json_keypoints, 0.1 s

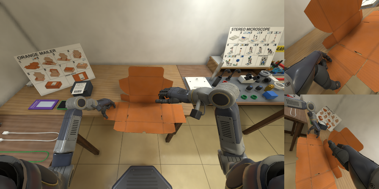R 409 -133 943, 13 16 -98, 66 72 21, 0, tips 65 96 80, 22 80 105, 5 84 111, -13 79 106, -32 68 91. L 481 209 777, -8 -20 -98, -92 39 -1, 50, tips 15 -1 124, 16 -88 126, 6 -43 72, -9 -41 65, -21 -39 59. Base. Head 0 48. Camera 106 -2 1361, 67 0 -74, 0 -100 0
{"right": {"points": [393.9, -152.3, 1060.9, 402.6, -139.8, 941.4, 415.8, -125.4, 945.6], "thumb": [64.7, 95.5, 80.0], "index": [22.5, 80.5, 105.4], "middle": [4.7, 83.9, 110.9], "ring": [-13.5, 78.9, 106.1], "little": [-32.0, 68.5, 91.3]}, "left": {"points": [490.8, 233.2, 893.7, 449.0, 222.7, 776.4, 513.5, 195.2, 776.8], "thumb": [15.2, -0.5, 123.7], "index": [16.4, -87.9, 125.8], "middle": [6.2, -43.3, 72.4], "ring": [-9.5, -40.6, 64.5], "little": [-21.1, -39.3, 58.8]}, "base": [0.0, 0.0, 0.000], "head": [-0.001, 0.838]}

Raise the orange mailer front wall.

{"right": {"points": [395.9, -151.5, 1060.0, 404.3, -139.1, 940.5, 417.5, -124.7, 944.6], "thumb": [73.7, 50.5, 108.0], "index": [18.5, 93.5, 122.4], "middle": [4.7, 62.9, 101.9], "ring": [-12.5, 63.9, 100.1], "little": [-31.0, 62.5, 89.4]}, "left": {"points": [490.0, 232.6, 872.8, 447.5, 221.0, 756.0, 511.0, 194.1, 755.9], "thumb": [15.3, -3.1, 124.9], "index": [14.9, -90.4, 125.6], "middle": [6.3, -43.3, 72.5], "ring": [-9.5, -40.7, 63.7], "little": [-20.9, -39.3, 58.9]}, "head": [0.001, 0.839]}
